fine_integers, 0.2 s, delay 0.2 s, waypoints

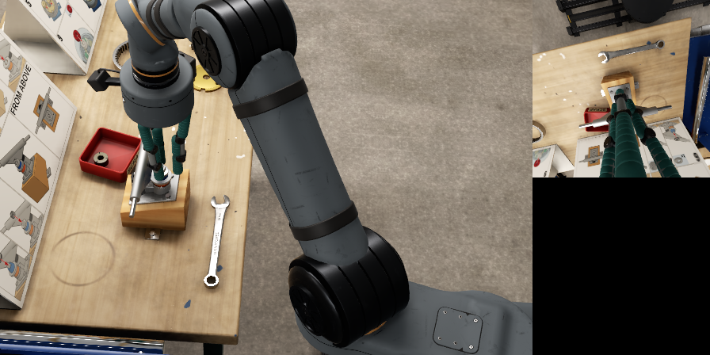R 458 -375 119, -1 0 -100, -50 87 0, 23. Camera 317 417 1076, -1 -63 -77, -100 -4 5
45805,-37499,11915,8030,-30260,5,2288

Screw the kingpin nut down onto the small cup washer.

44832,-37731,11915,8095,-30343,146,2316
